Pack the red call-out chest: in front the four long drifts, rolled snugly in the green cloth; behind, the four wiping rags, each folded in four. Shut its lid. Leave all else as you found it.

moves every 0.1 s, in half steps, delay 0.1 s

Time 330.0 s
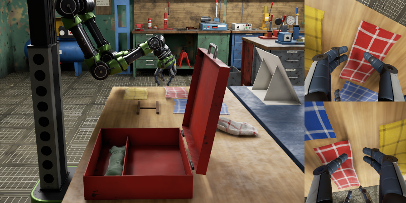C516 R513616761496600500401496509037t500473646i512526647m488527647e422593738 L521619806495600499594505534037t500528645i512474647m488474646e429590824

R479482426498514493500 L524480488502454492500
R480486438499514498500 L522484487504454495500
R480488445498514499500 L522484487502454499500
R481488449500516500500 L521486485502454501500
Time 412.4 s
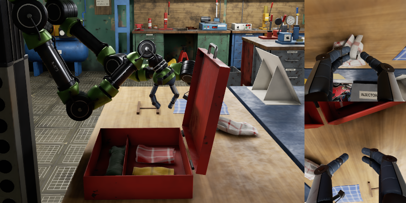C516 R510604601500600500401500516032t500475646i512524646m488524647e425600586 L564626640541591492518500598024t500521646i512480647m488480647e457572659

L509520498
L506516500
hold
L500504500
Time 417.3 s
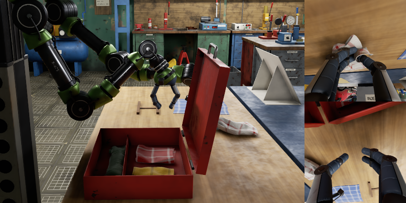C516 R511604601500600500401500515032t500475646i512524646m488524647e426600586 L566628641538592493530495595000t500507646i512496647m488496648e459570659

R522502510 L492486521516540509500
R526504511500496500500 L492486521516540509500
R532508513 L492488523516540511500
R539510517 L491490525514540510500
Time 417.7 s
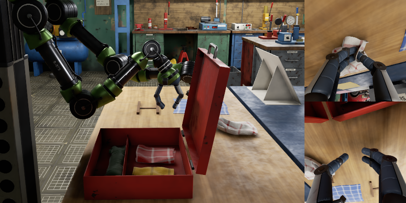C516 R515604603500600500401500514032t500475646i512524646m488524647e429598587 L565626644532595494551488585000t500506646i512496647m488496648e457574662

R549512519500498500500 L493490527513538512500
R552516521500496500500 L493492527513538512500
R558518522 L493492525513540512500
R558518522 L493492527511540511500
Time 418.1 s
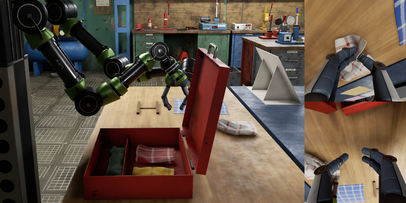C516 R523607606499600500401499512032t500475646i512524646m488524647e433596589 L564625648524597495569486571000t500506646i512496647m488496648e455576665

R559516520501498498500 L493492525511540511500
R557516520 L493496527509538511500
R557516520 L493496525509538511500
R557518520 L493498527507536512500
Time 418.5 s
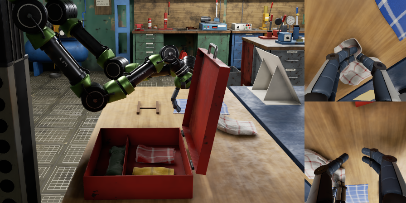C516 R533610609499600500401499511032t500475646i512524646m488524647e439592590 L563625652517599497584487554000t500506646i512497647m488496648e455578668

R557518518 L493498525505536512500
R559516518 L493498527503536511500
R559516518 L493498527503538511500
R559516518 L493498527503538511500
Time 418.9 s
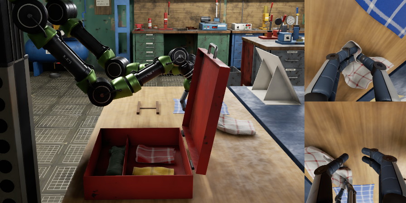C516 R542613612499600500401499511032t500475646i512524646m488524647e446587592 L562625657510600497593492535000t500506646i512497647m488496648e456578671

R561516519 L493498527505536512500
R559516518 L493496525505536512500
R552514516 L494498521504530509500
R540510513 L495498517502524507500
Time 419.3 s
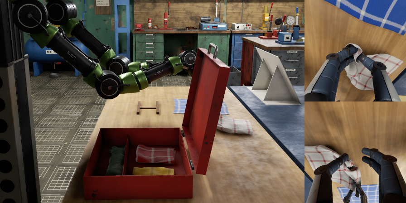C516 R553616615499600500401499511032t500475646i512524646m488524647e453581594 L561625661503600499599498515000t500506646i512497647m488496648e457578674

R525506507 L495498511501516504500
hold
hold
R498498499
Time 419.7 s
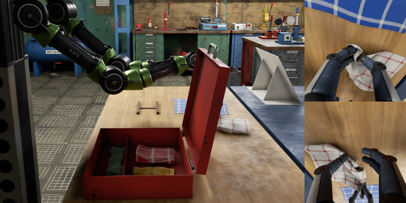C516 R557617616500600500401500511032t500475646i512524646m488524647e457576595 L560625663500600499600500506000t500506646i512497647m488496648e457577676

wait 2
R497498510t500502499i500499500m500499500 L498498499498500499500
R497500520t500507498i500495499m500495499 L498498501494500500500
R497502534t500503500i500499500m500498500 L498498501488500499500
R496506545t500507498i500495499m500494498 L497498503484500500500
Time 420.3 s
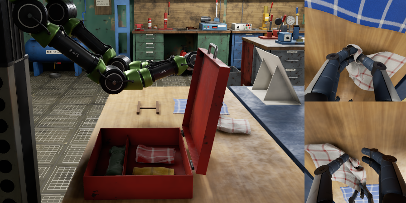C516 R557617617500600500401500511028t500477645i512523646m488522646e457576596 L560625663500600498600500506000t500506646i512497647m488496648e457577676

R495510548t500501500i500499500m500499500 L497500503480500499500
R495514548t500498501i500500501m500501501 L497498503480500499500
R496516546m500502501 L498498501480500499500
R496520545500502500500 L498496501482500497500
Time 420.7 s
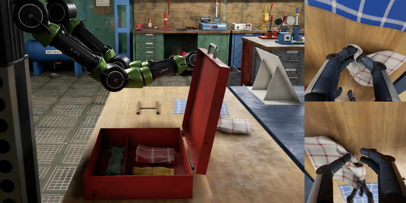C516 R557619625500600500401500511022t500481644i512520646m488520646e458574599 L560625663500599488600501506000t500506646i512497647m488496648e457578679

R495526540 L496498499484500498500
R496530538 L496498501488500499500
R495530532501502498500 L498498501490500499500
R498524524 L498498499492500500500
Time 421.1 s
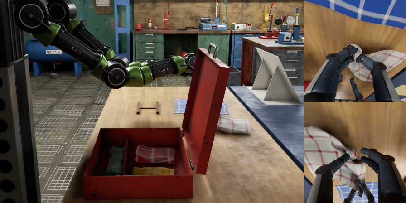C516 R557623632499600500401499512026t500478645i512521647m488521646e458572603 L560625663501598479600500506000t500506646i512497647m488496648e456579681

R496516514
hold
hold
hold
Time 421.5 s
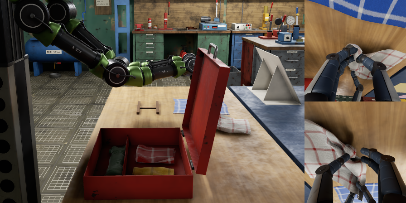C516 R557627635500600500401500512026t500478646i512521647m488521646e458571605 L560625663501597476600500506000t500506646i512497647m488496648e456579682

hold
hold
hold
R497498497
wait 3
R499500498
R498504499
R498510499
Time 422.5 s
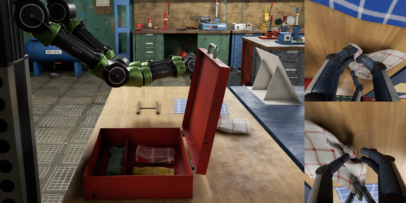C516 R557627635500600500401500512026t500478646i512521647m488521646e458571605 L560625663501597476600500506000t500506646i512497647m488496648e456579682

R498514499
R498518499
R498520499
R498520499
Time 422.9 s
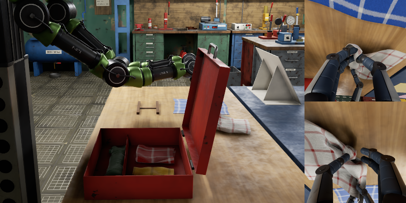C516 R557629635500600500401500512026t500478646i512521647m488521646e458571605 L560625663501597476600500506000t500506646i512497647m488496648e456579682

R498520499
R496520499
R496520499
R496516499
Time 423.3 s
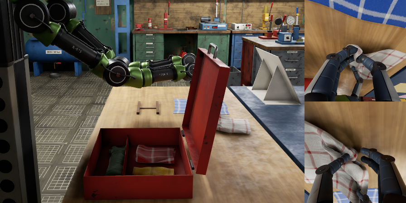C516 R557633635500600500401500512026t500478645i512521647m488521646e459571605 L560625663501597476600500506000t500506646i512497647m488496648e456579682

R496514499
L499500498
hold
hold
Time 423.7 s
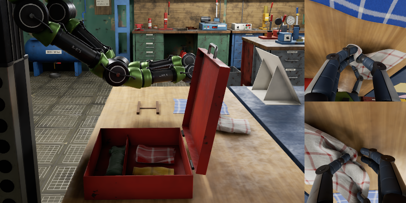C516 R557634635501600500401501512025t500479645i512521647m488521646e459570605 L560625663501597476600500506000t500506646i512497647m488496648e456579682

Rt500498501
hold
Rt500497501
Rt500503501i500495500m500495500
hold
Ri500494500
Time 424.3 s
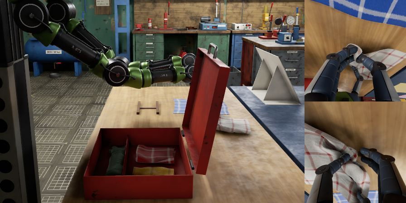C516 R557634635502600500401502513024t500479645i512520647m488520646e459570605 L560625663501597476600500506000t500506646i512497647m488496648e456579682

Rt500504501i500494500m500495500
Rt500504501i500494500m500495500
Ri500494500m500495500
Rt500505500i500494500m500495500
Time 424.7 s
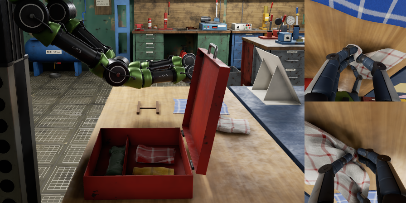C516 R557634635502600500401501512012t500485645i512513647m488514647e459570605 L560625663501597476600500506000t500506646i512497647m488496648e456579682

Rt500505500i500494500m500495500
Rt500502500i500494500m500495500 L498498499
Rt500499500i500494500m500494500
Ri500494499m500494499
